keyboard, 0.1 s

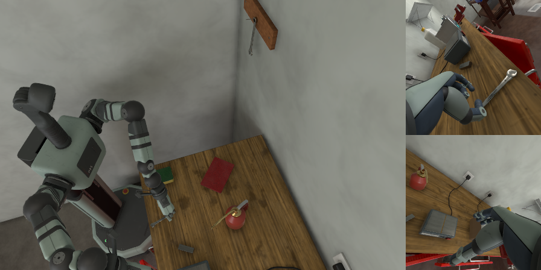R -222 937 108, 0 100 0, 97 0 -23, 81, tips 13 -10 103, 18 89 104, 3 90 105, -11 90 102. L -236 1286 399, 0 100 0, -51 0 86, 12, tips 14 -22 91, 15 -57 91, 6 -36 62, -9 -33 55. Camera 2327, -5 84 53, 100 6 0

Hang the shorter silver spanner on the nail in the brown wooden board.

L> a7 f10 s4
